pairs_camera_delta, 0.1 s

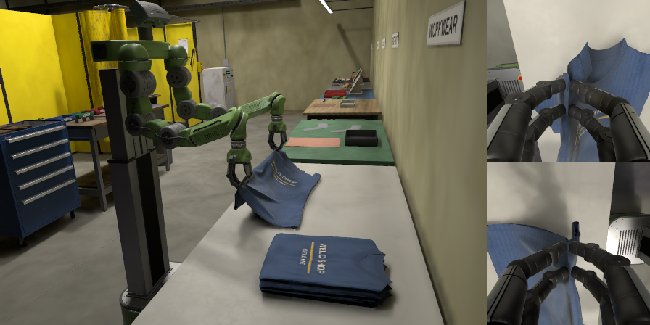R -13 84 1447, 5 96 28, -95 -4 30, 0, tips 18 -8 147, 18 8 146, -18 9 147, -18 -7 148. L 183 -78 1979, 5 96 28, 93 6 -37, 0, tips 18 6 146, 18 -10 146, -18 -10 146, -18 6 147. Base. Camera 1448, -5 -96 -28

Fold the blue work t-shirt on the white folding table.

R: position x=-2 y=-20 z=-6 thumb thumb_x=+0 thumb_y=+25 thumb_z=-15 index index_x=+0 index_y=-34 index_z=-22 middle middle_x=+0 middle_y=-36 middle_z=-24 ring ring_x=+0 ring_y=+37 ring_z=-25 | L: position x=-1 y=-20 z=-6 grip=-1 thumb thumb_x=+0 thumb_y=-24 thumb_z=-14 index index_x=+0 index_y=+35 index_z=-22 middle middle_x=+0 middle_y=+34 middle_z=-22 ring ring_x=+0 ring_y=-35 ring_z=-24 | base forward=+0 left=+0 turn_left=+0.0
